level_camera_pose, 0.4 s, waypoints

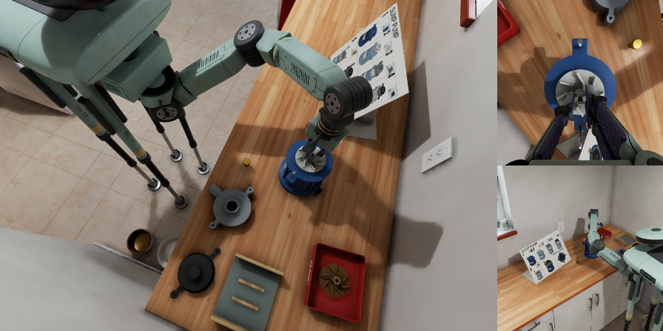R 202 617 315, 0 100 0, -70 0 71, 16. Base. Camera 798, 2 91 41, 100 -2 0
R551654329500600500430500571016 B500500500

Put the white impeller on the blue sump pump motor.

R551655329500600500430500572010
